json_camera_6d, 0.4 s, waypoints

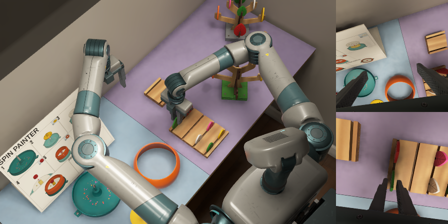R 37 30 1808, 3 51 86, 77 54 -35, 22. L -224 -68 1598, 3 52 86, 75 -58 33, 128. Camera 1636, -3 -51 -86
{"right": {"position": [0.037, 0.030, 1.808], "rotation": [0.640, -0.668, 0.379, 0.768, 0.539, -0.346], "gripper": 0.022}, "left": {"position": [-0.224, -0.068, 1.598], "rotation": [-0.666, -0.630, 0.400, 0.746, -0.581, 0.326], "gripper": 0.128}}

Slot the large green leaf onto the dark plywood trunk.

{"right": {"position": [0.037, 0.030, 1.808], "rotation": [0.647, -0.663, 0.377, 0.762, 0.546, -0.348], "gripper": 0.000}, "left": {"position": [-0.224, -0.068, 1.598], "rotation": [-0.666, -0.630, 0.399, 0.745, -0.581, 0.326], "gripper": 0.128}}
